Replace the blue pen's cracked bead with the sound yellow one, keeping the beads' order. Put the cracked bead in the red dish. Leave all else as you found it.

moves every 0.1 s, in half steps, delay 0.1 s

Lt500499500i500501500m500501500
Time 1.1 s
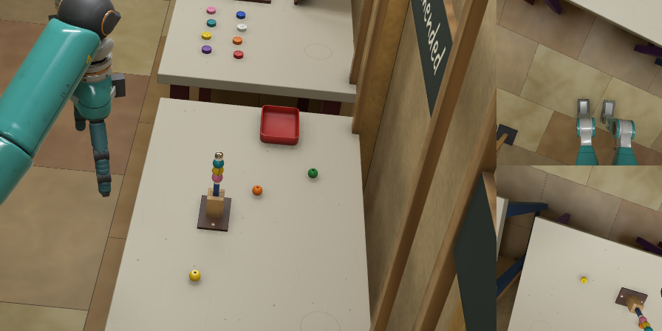C542 R462704479500600500470500595126t500425646i512574647m488574647e429681422 L441729559499600500530500405126t500575645i512426647m488426647e382693597

R504504493 L500500500500526500500t500491500i500509500m500509500
R508508480 L500500500500564500500t500488500i500512500m500512500
R514516461 L500500500500588500500t500489500i500511500m500511500
R522524444 L500500500500596500500t500492500i500511500m500511500e507512504
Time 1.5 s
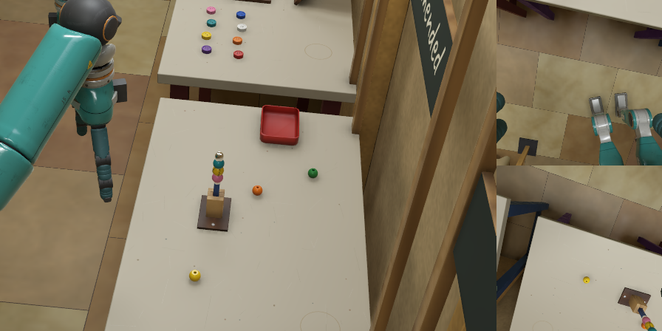C542 R463705476500600500470500595126t500425646i512574647m488574647e429682420 L441729560499600500500500400112t500565646i512436647m488436647e382694597

R528528435 L501500499500598500500t500493500i500511500m500511500
R526528434 L501500499500598500500t500494500i500511500m500511500
R522524444 L500502500500598500500t500494500i500511500m500511500e506510503
R517516458 L500500500500596500500t500494500i500511500m500511500
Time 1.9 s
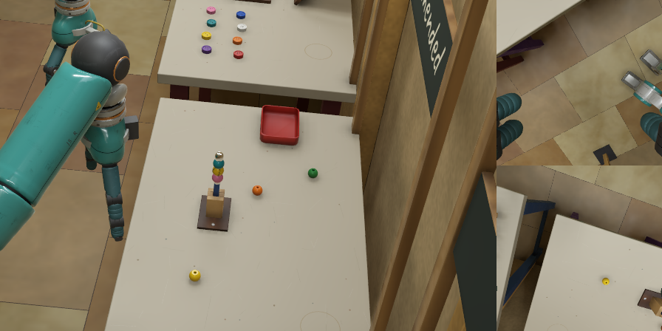C542 R469711463500600501470499595126t500425646i512574647m488574647e430687409 L441729559499600500433499425091t500557646i512448647m488448647e385698598

R509510476 L499500501500596500500t500493500i500511500m500511500
R504504490 L500500500500598500500t500492500i500511500m500511500
L500500500500598500500t500491500i500512500m500512500
L500500500500598500500t500491500i500512500m500512500e508510500
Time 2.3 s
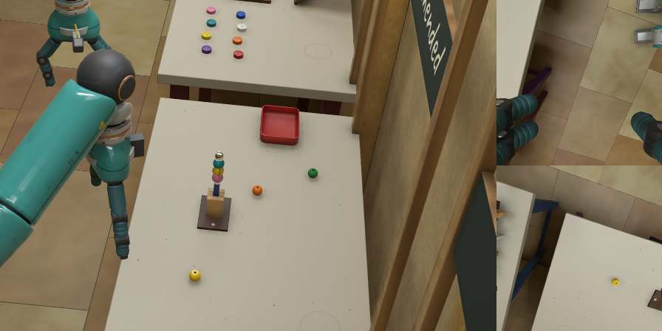C542 R470712458500600501470500595126t500425646i512574647m488574647e430689405 L441729559500600500401499489070t500549646i512461647m488461647e386700599

L500500500500572500500t500491500i500512500m500512500
L499500499500534500500t500491500i500513500m500513500
L500500500t500489500i500507500m500507500
Lt500488500i500506500m500506500
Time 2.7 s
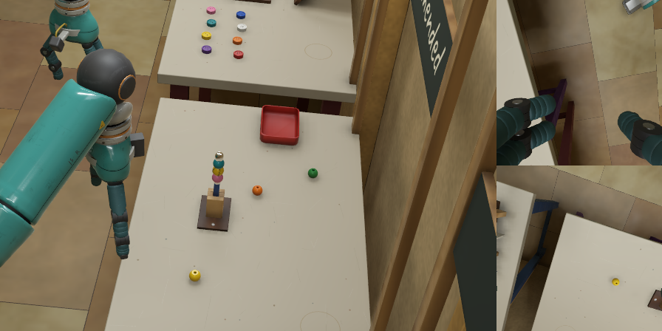C542 R470712458500600500470500595126t500425646i512574647m488574647e430689405 L441729559499600500405499530045t500538646i512475647m488475647e387702599

Lt500487500i500504500m500504500
Lt500493499i500502499m500502499 B501501499
Lt500496499i500505499m500505499 B505504491
Lt500495500i500501500m500501500 B513510478
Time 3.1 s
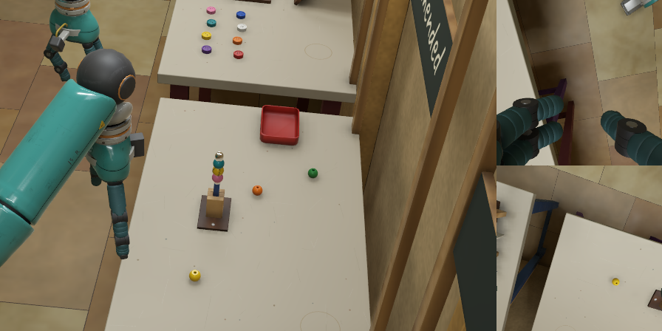C542 R470712458500600500470500595126t500425646i512574647m488574647e430689405 L442729559499600500405499530028t500525646i512480647m488480647e388702599

Lt500496500i500502500m500502500 B522516464
L504504504t500493498i500504499m500504499 B529522452
Lt500499500i500501500m500501500 B536526441
Li500498500m500498500 B541529433
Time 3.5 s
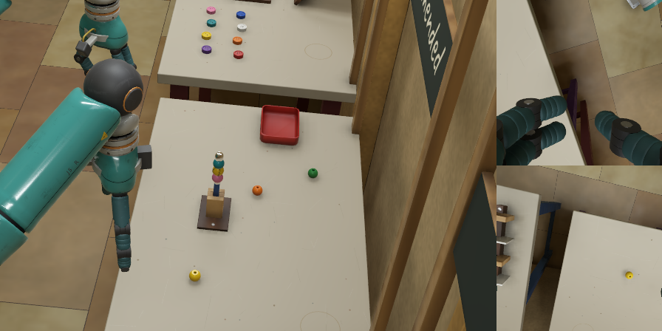C542 R474712452500600500481500598126t500425646i512574647m488574647e428689404 L458729556499600500409499541020t500520645i512483646m488483646e405702601

Lt500501501 B544531429
B544532427
B543530429
B540528433
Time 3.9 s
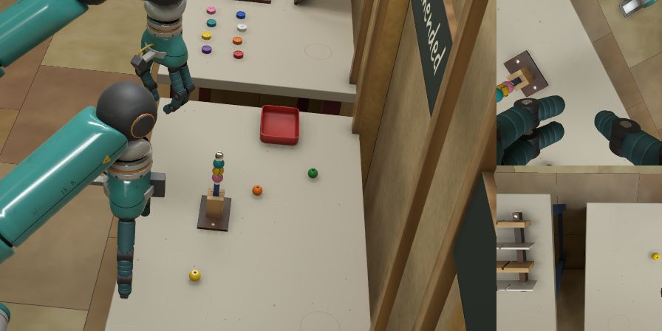C542 R479712440500600500503500600126t500425646i512574647m488574647e424689403 L485729546499600500420499560023t500521646i512481646m488481646e443702601

B535525442
B529521452
B521516465
B512509479
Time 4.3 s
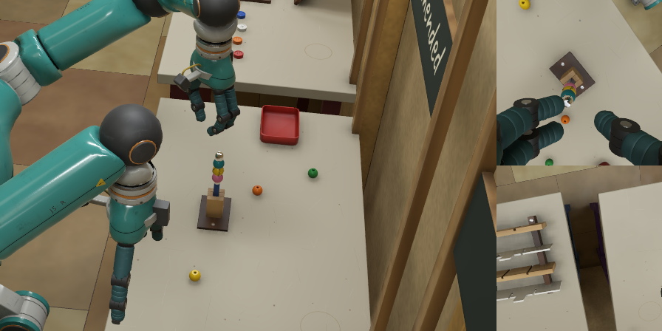C542 R482712430500600500519500598126t500425646i512574647m488574647e420689403 L505729533499600500431499572023t500521646i512480646m488480646e474702594

hold
hold
hold
hold
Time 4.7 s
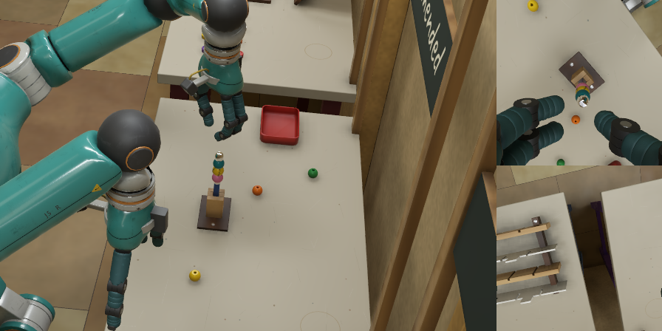C542 R481712428500600500522500598126t500425646i512574647m488574647e420689403 L507729531499600500432499574023t500521646i512480646m488480646e480702592

hold
hold
hold
L502514507
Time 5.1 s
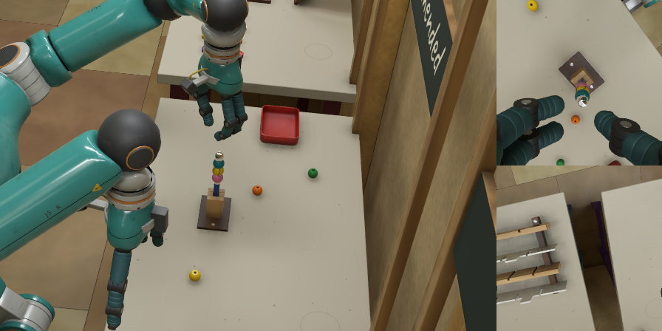C542 R481712429500600500522500598126t500425646i512574647m488574647e420689403 L507729531499600500432499574023t500521646i512480646m488480646e480702592

L506532514
L509552520
L509562520499500499500
L506562514
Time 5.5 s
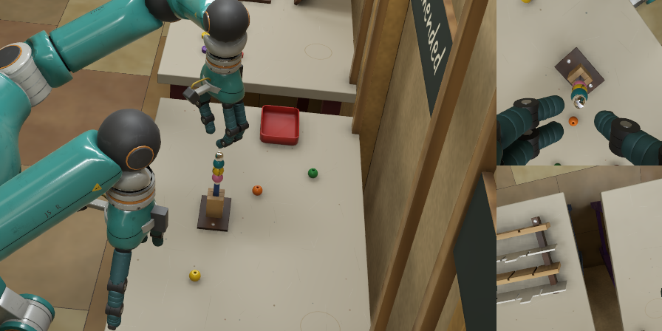C542 R481712429500600500522500598126t500425646i512574647m488574647e420689403 L508737534500600500432499574023t500521646i512480646m488480646e481706596

L502554507
L500540500
L500526500
L500512500
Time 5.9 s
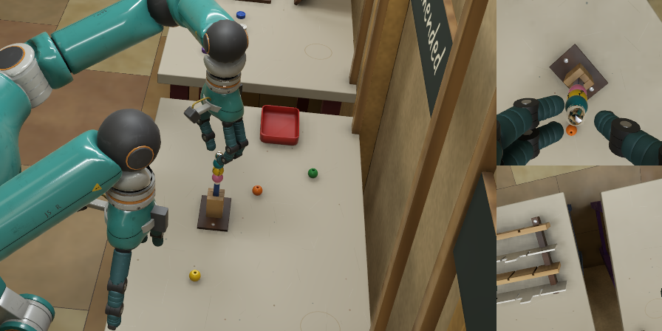C542 R481712429500600500522500598126t500425646i512574647m488574647e420689403 L509748535500600500432500574023t500521646i512480646m488480646e481711601

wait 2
Lt500496500i500504500m500504500
Lt500495500
Lt500495500i500504500m500504500
Lt500495500i500505500m500505500
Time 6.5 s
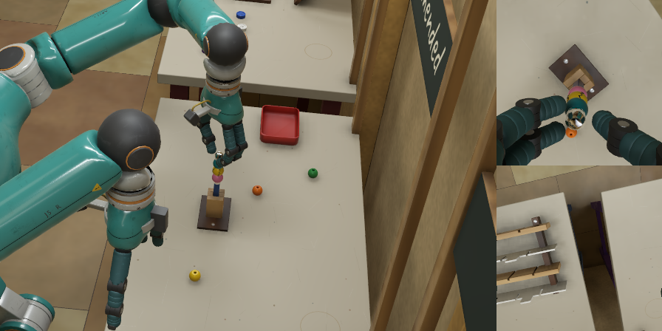C542 R481712429500600500522500598126t500425646i512574647m488574647e420689403 L509748535500600500432500574018t500518646i512483646m488483646e481712601

Lt500495500
Lt500495500i500505500m500505500
Lt500495500i500505500m500505500
Lt500499500i500501500m500501500
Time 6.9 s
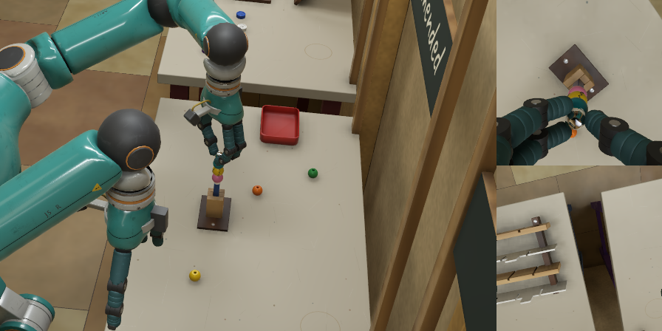C542 R481712429500600500522500598126t500425646i512574647m488574647e420689403 L509748535500600500432500574008t500512646i512488647m488487647e481712601

Lt500494497i500504498m500504498
Lt500488494i500508496m500508496
L500500500500494500500t500485492i500511495m500511495
L500500500500456500500t500486493e494486500
L499500499500414500500m500511496
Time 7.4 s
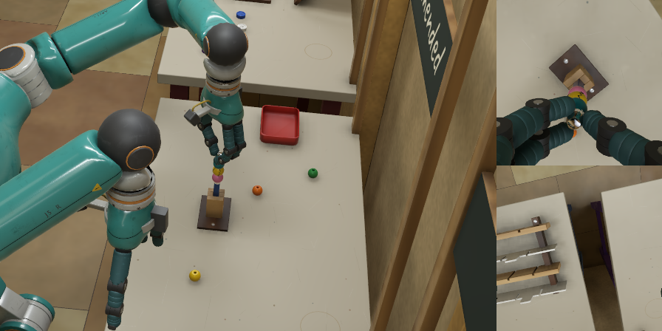C542 R481712429500600500522500598126t500425646i512574647m488574647e420689403 L509748535500600500431500573004t500510645i512489646m488489646e481712601

L499500499500396500500i500510496
L500500497500392500500
L501500499500392500500e493484499
L501500499499392501500
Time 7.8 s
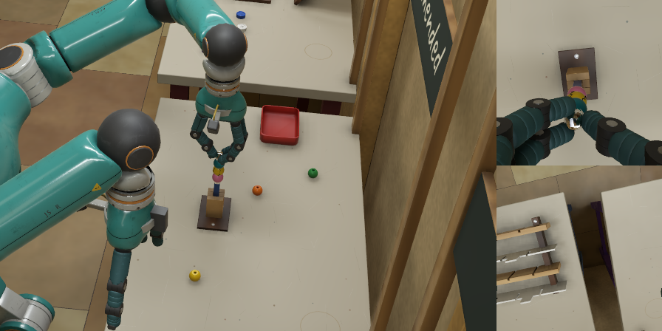C542 R481712429500600500522500598126t500425646i512574647m488574647e420689403 L508749535500600500401500511004t500510645i512489646m488489646e480709601

L501498499499392501500
L501500499500392500500
L501500499500394500500e493484499
L500500497499392499500
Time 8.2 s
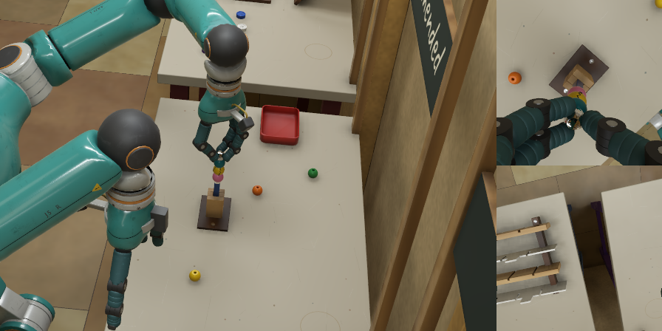C542 R481712429500600500522500598126t500425646i512574647m488574647e420689403 L509749535500600500423500436004t500510645i512489646m488489646e479706601

L501498499499392499500
L503500500499392501500e493486499
L503500500499392501500
L503500500500392500500
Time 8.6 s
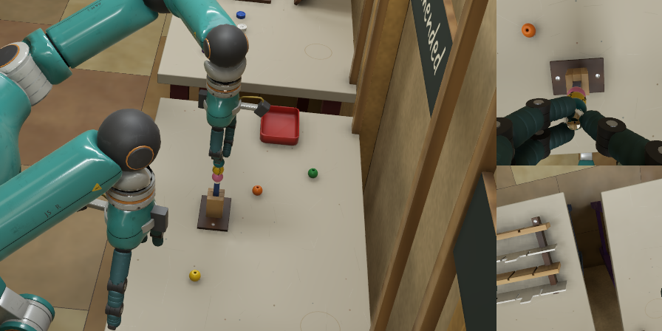C542 R481712429500600500522500598126t500425646i512574647m488574647e420689403 L509749534500600500492500400004t500510645i512489646m488489646e478703600

L501500501500394500500
L501500501500392500500e490482499
L501500501500392500500
L501498501500392500500
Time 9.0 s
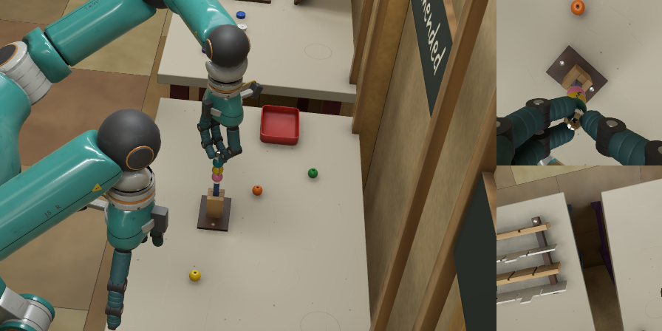C542 R481712429500600500522500598126t500425646i512574647m488574647e420689403 L509749534500600500566500425004t500510645i512489646m488489646e476700600

L501498501499392499500
L501500501499394499500
L500500503499392501500
L500500503499392501500
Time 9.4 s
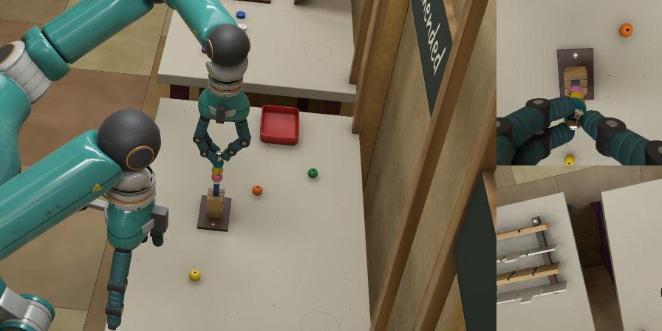C542 R481712429500600500522500598126t500425646i512574647m488574647e420689403 L510749535500600500600500495004t500510645i512489646m488489646e475698600

L499500501500392500500e500502503
L499500501500392500500
L499500501500392500500
L499500501500392500500
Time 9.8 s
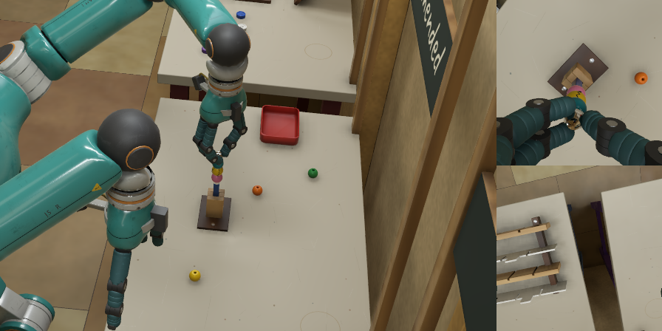C542 R481712429500600500522500598126t500425646i512574647m488574647e420689403 L510749535500600500573500568004t500510645i512489646m488489646e474697600

L497500500500392500500
L497500500500400500500
L500500500500438500500
L500500500500476500500
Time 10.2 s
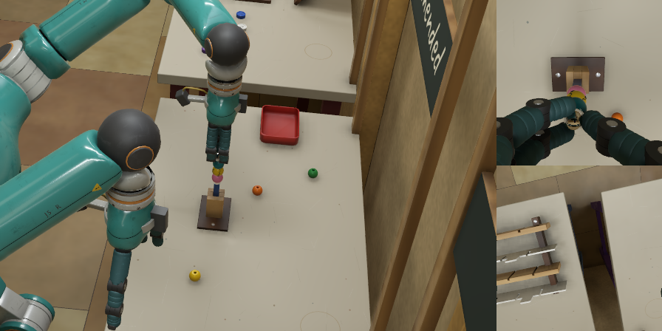C542 R481712429500600500522500598126t500425646i512574647m488574647e420689403 L509749535500600500504500600004t500510645i512489646m488489646e473695600

hold
hold
L500500500500502500500t500490496i500508497m500508496
Lt500497499i500503499m500503499
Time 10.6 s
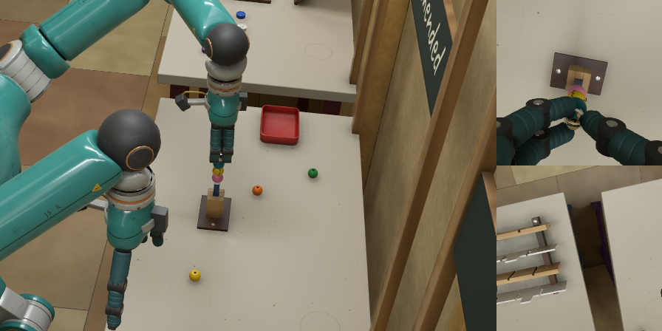C542 R481712429500600500522500598126t500425646i512574647m488574647e420689403 L509749535500600500493500600004t500510645i512489646m488489646e473695600

L500500500500502500500t500501500i500499500m500499500
Lt500502500i500498500m500498500
L501500501500504500500t500503500i500497500m500497500
L501500501500512500500i500497500m500497500
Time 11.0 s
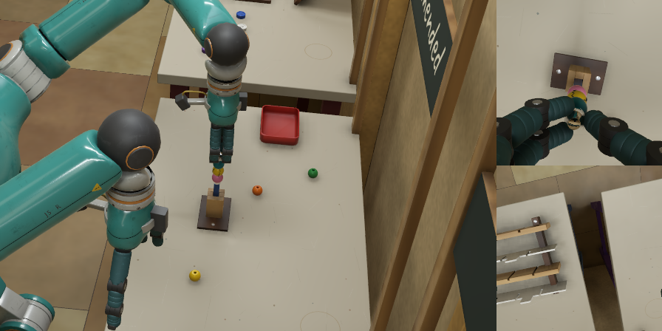C542 R481712429500600500522500598126t500425646i512574647m488574647e420689403 L509748535500600500494500600007t500512645i512488646m488488646e473695600

L500500500500546500500
L501500499500586500500i500498500m500498500
L501500499501604499500t500501500i500499500m500499500e507512501
L501500499501608499500t500502500
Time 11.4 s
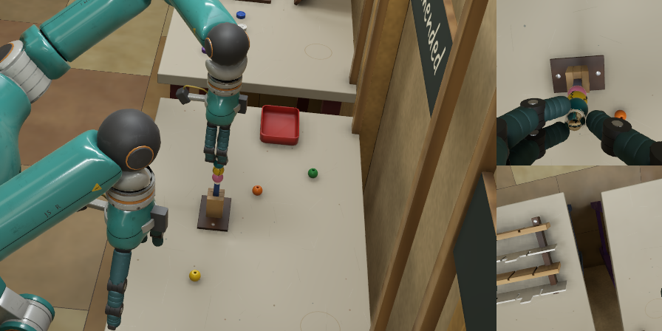C542 R481712429500600500522500598126t500425646i512574647m488574647e420689403 L509748535500600500528500596012t500514645i512485646m488485646e474697600

L501500499500608500500
L501500499500608500500t500502500
L501500499500610500500e507510498
L500500497501608499500
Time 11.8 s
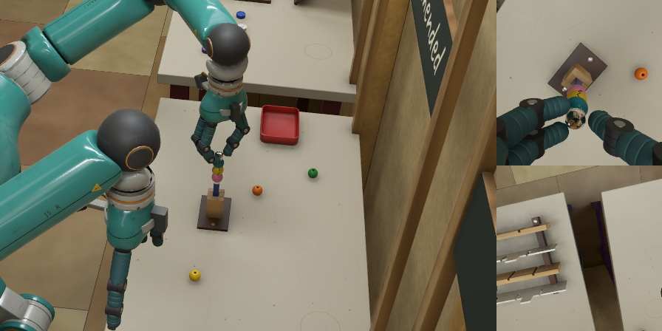C542 R481712429500600500522500598126t500425646i512574647m488574647e420689403 L510748535500600500589500546014t500516645i512485646m488484646e476700601

L500500497501608499500
L500500497500608500500
L500500497500608500500e507512498
L499500499501610499500
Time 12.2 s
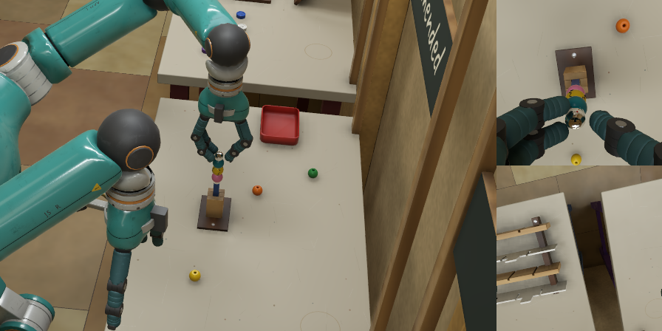C542 R481712429500600500522500598126t500425646i512574647m488574647e420689403 L510748535500600500595500468015t500517645i512485646m488484646e478703600

L499500499501610499500
L499500499500608500500e504506498
L497502500501608501500
L497500500501608499500
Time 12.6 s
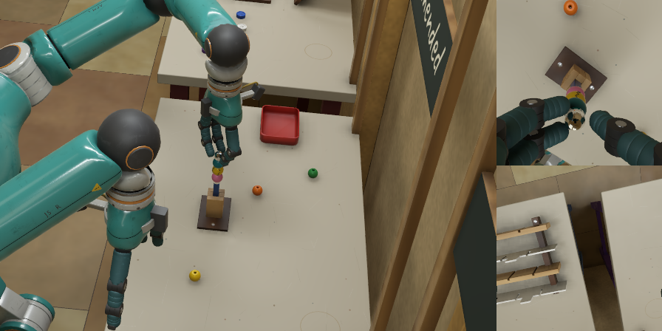C542 R481712429500600500522500598126t500425646i512574647m488574647e420689403 L509748534500600500551500414015t500517645i512485646m488484646e479705600

L499500499500610500500
L497500500500608500500
L497500500500608500500e504510501
L499500501501608499500
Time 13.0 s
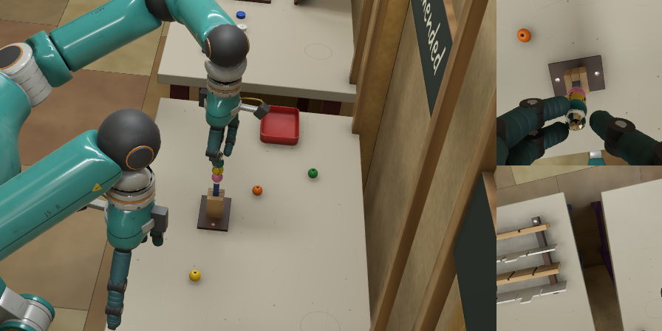C542 R481712429500600500522500598126t500425646i512574647m488574647e420689403 L509748534500600500463500407015t500517645i512485646m488484646e480709600

L499500501501608499500
L499500501500608500500e504512501
L500500503500608500500
L500500503500610500500
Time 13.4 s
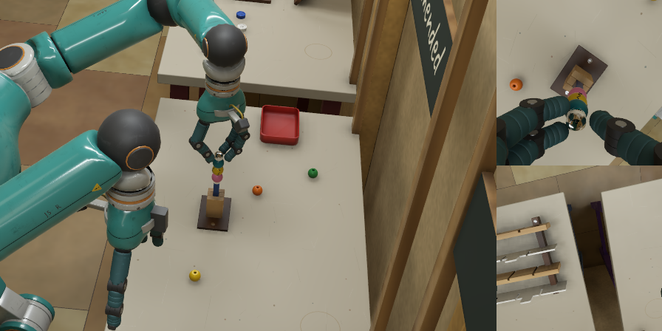C542 R481712429500600500522500598126t500425646i512574647m488574647e420689403 L509748534500600500408500462015t500517645i512485646m488484646e481711600

L500500503500610500500e504510498
L501500501501602499500
L500500500501564499500
hold
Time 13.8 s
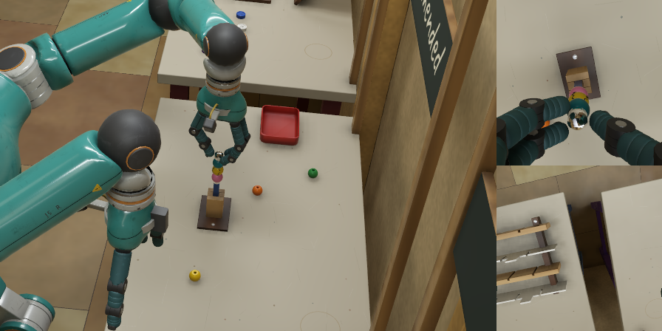C542 R481712429500600500522500598126t500425646i512574647m488574647e420689403 L509748535500600500408500539015t500517645i512485646m488484646e482713601

hold
L500500500500500500500
hold
Lt500496500i500503500m500503500
Lm500504500
Lt500495500i500504500m500504500
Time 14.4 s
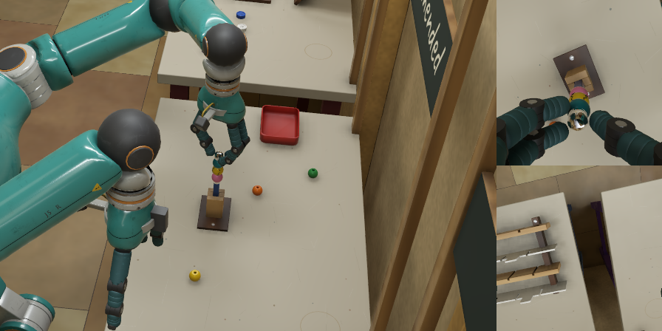C542 R481712429500600500522500598126t500425646i512574647m488574647e420689403 L509748535501600500413500549014t500516645i512485646m488485646e482714600

Lt500495500i500504500m500504500
Lt500501500m500499500
Lt500499500i500499500m500501500
Lt500496498i500501499m500503499
Lt500492497i500504498m500506498
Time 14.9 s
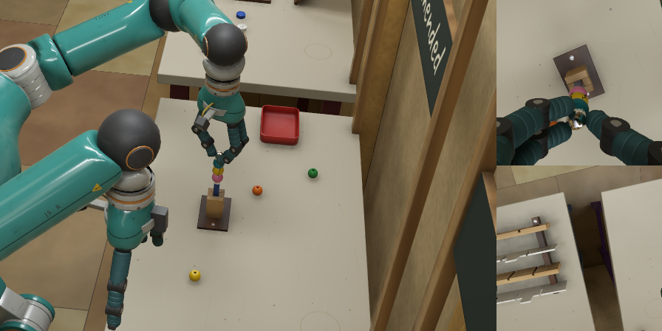C542 R481712429500600500522500598126t500425646i512574647m488574647e420689403 L509748535501600500412500548009t500513646i512488646m488487647e482714600

L500500500500492500500t500494497m500505498
L500500500499456501500m500505498
L500500500499416501500t500495498m500505498e494488503
L499500499500394500500
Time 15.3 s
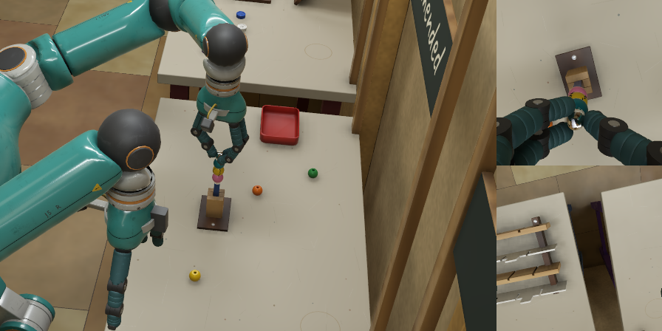C542 R481712429500600500522500598126t500425646i512574647m488574647e420689403 L509749535500600500404500528006t500511645i512489646m488488646e482714600

L500500497500392500500t500494498i500504499
L501500499500390500500m500505498e494486500
L501500499499390501500t500493497i500505498m500506498
L501500499499390501500
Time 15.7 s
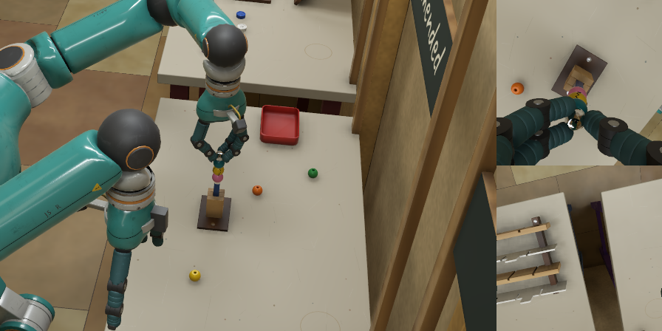C542 R481712429500600500522500598126t500425646i512574647m488574647e420689403 L509748535500600500413500450006t500511645i512489646m488488646e481711600

L501500499500390500500
L503500500500390500500e492482500
L503500500500390500500
L503500500500390500500
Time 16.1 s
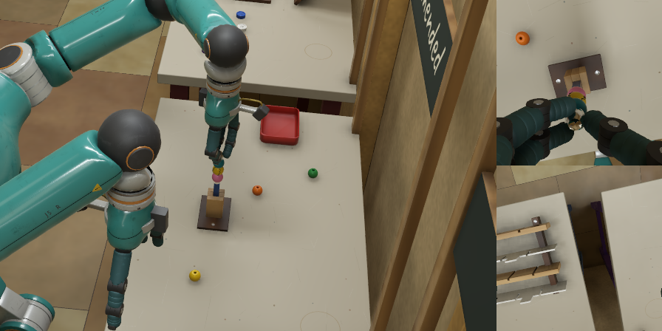C542 R481712429500600500522500598126t500425646i512574647m488574647e420689403 L509748534500600500477500403005t500511645i512489646m488489646e480708600

L501500499500392500500
L501500501499392499500e493486502
L501500501499390499500
L501500501499390501500
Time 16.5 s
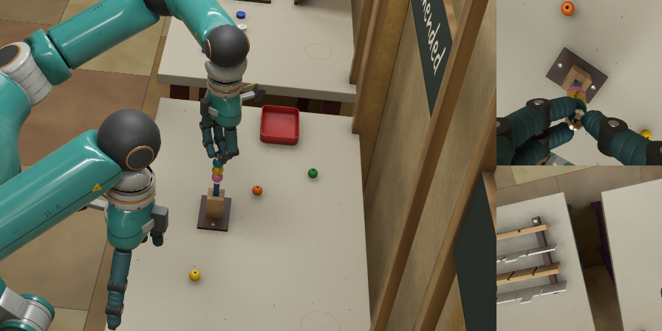C542 R481712429500600500522500598126t500425646i512574647m488574647e419689403 L509748534501600500555500416005t500511645i512489646m488489646e479705600

L501500501499390501500e492486500
L501500501500392500500
L500500503500392500500
L500500503500390500500e490484502
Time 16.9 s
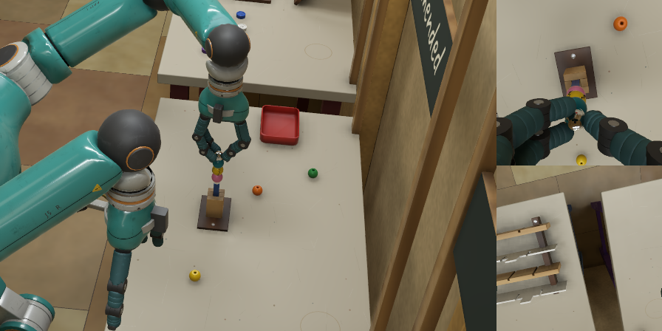C542 R481712429500600500522500598126t500425646i512574647m488574647e420689403 L510748535500600500598500482005t500511645i512489645m488489646e477702600

L500500503500390500500
L499500501500390500500
L499500501499390499500
L499500501499392499500e490486502
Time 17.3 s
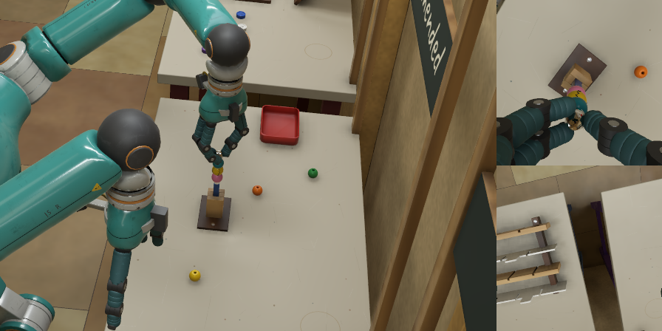C542 R481712429500600500522500598126t500425646i512574647m488574647e420689403 L509748535500600501580500560005t500511645i512489645m488489646e476699600

L499500501499392501500
L499500501499392501500e489482498
L500500500500398500500
L499500499500434500500
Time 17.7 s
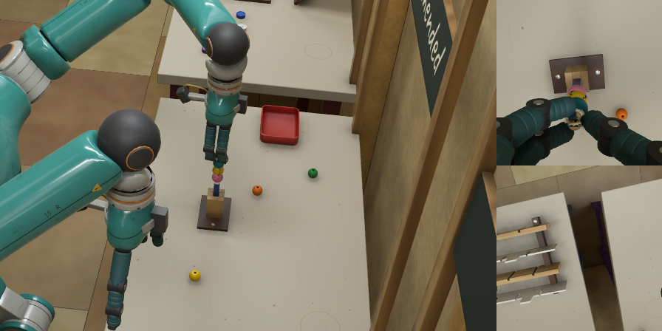C542 R481712429500600500522500598126t500425646i512574647m488574647e420689403 L509748536500600500513500599005t500511645i512489645m488489646e473696600

Lt500494498i500503499m500505498
Lt500495499i500502500m500504499
L501500501500500500500
Lt500496499m500503499
Lt500499499i500501499m500502499
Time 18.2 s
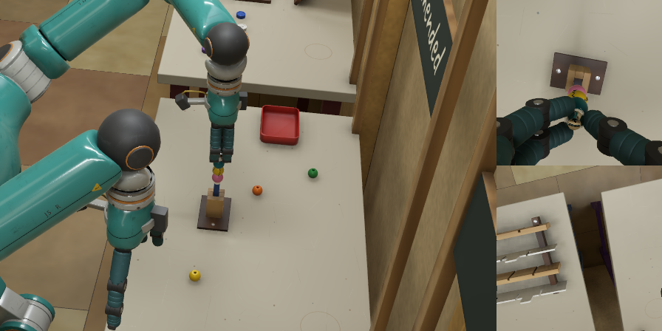C542 R481712429500600500522500598126t500425646i512574647m488574647e420689403 L509748535500600500493500600006t500511646i512489646m488488647e473695600

L500502500500502500500t500501499i500500499m500500499
Lt500502500i500498500m500498500
L500500500500502500500t500503500i500497500m500497500
L500500500500502500500
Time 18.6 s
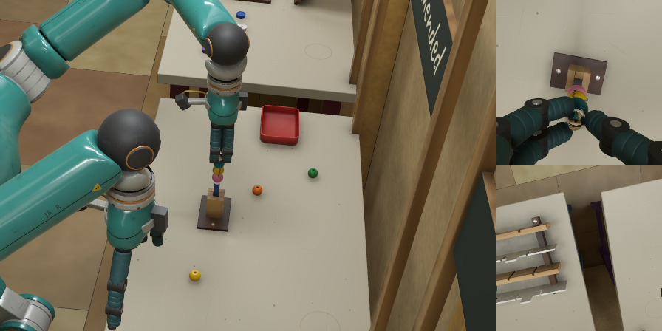C542 R481712429500600500522500598126t500425646i512574647m488574647e420689403 L509748535500600500494500600008t500513645i512488646m488487646e473695600

L500500500500510500500m500498500
L500500500500548500500t500502500
L501500499500586500500
L503500500501604499500i500499501e507512501
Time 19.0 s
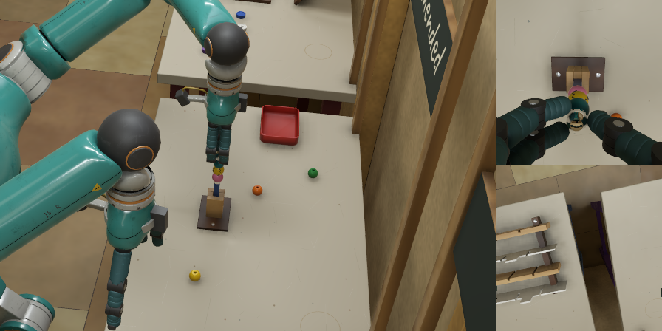C542 R481712429500600500522500598126t500425646i512574647m488574647e420689403 L509748535500600500519500598013t500516645i512486646m488485646e473696600

L501500499501608499500t500501500
L500500497500608500500i500499501
L501500499500608500500i500499500
L501500499500608500500e507510498
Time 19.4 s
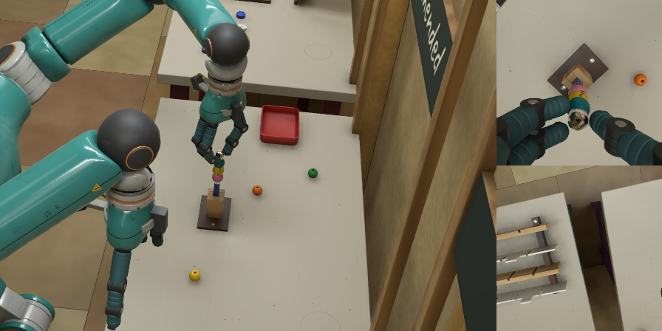C542 R481712429500600500522500598126t500425646i512574647m488574647e420689403 L509748535500600500583500555015t500517645i512485647m488485646e475699601

L501500499501610499500
L500500497501610499500
L500500497501608501500
L500500497500608500500e507510498
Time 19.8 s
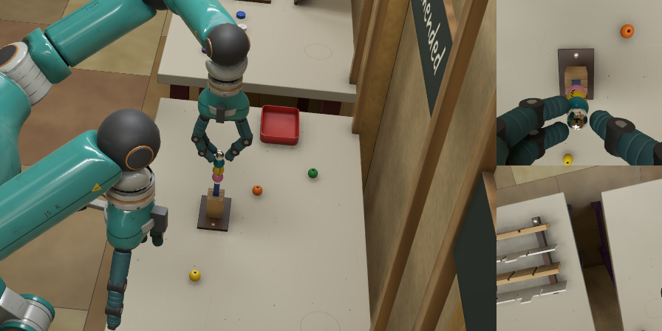C542 R481712429500600500522500598126t500425646i512574647m488574647e420689403 L510748535500600500597500477015t500517645i512484646m488485646e477702601

L499500499500608500500
L497500500501608499500
L499500499501608499500e506510500
L499500499500610500500
